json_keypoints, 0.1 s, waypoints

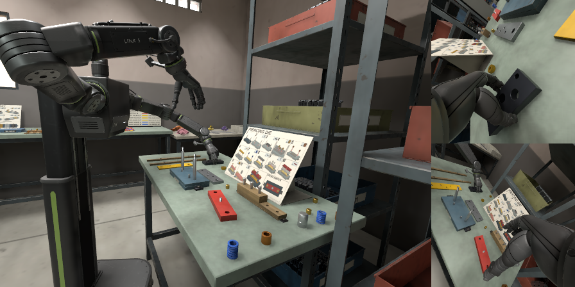R 423 -259 369, 0 0 -100, 70 71 0, 81, tips 13 -10 103, 18 89 104, 3 90 105, -11 90 102, -24 88 86. L 578 355 14, 23 8 -97, -34 94 0, 50, tips 13 -8 105, 20 -71 106, 5 -71 105, -8 -34 53, -18 -33 48. Base. Camera 450 -957 372, 11 98 -18, 99 -10 4
{"right": {"points": [422.4, -259.3, 489.0, 387.3, -295.0, 369.0, 457.8, -223.3, 369.1], "thumb": [12.6, -10.4, 103.3], "index": [17.7, 89.0, 104.3], "middle": [3.3, 89.7, 105.3], "ring": [-10.5, 90.0, 102.2], "little": [-23.7, 87.9, 85.7]}, "left": {"points": [550.6, 345.1, 130.8, 565.7, 387.9, 14.2, 589.6, 321.6, 14.3], "thumb": [12.8, -7.9, 104.7], "index": [19.7, -71.0, 105.6], "middle": [5.4, -71.0, 104.9], "ring": [-8.4, -34.3, 53.1], "little": [-17.7, -33.4, 48.1]}, "base": [0.0, 0.0, 0.000]}

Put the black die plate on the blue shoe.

{"right": {"points": [422.6, -260.2, 488.7, 387.5, -296.2, 368.7, 458.0, -224.5, 368.7], "thumb": [12.5, -10.3, 103.3], "index": [17.8, 89.0, 104.3], "middle": [3.3, 89.6, 105.3], "ring": [-10.6, 89.9, 102.2], "little": [-23.7, 87.8, 85.8]}, "left": {"points": [550.0, 344.4, 133.8, 567.8, 380.9, 17.4, 587.1, 327.9, 17.4], "thumb": [15.8, -43.9, 94.7], "index": [18.8, -52.0, 102.6], "middle": [4.4, -51.0, 99.9], "ring": [-8.4, -34.3, 51.1], "little": [-17.7, -33.4, 46.1]}, "base": [0.0, 0.3, 0.000]}
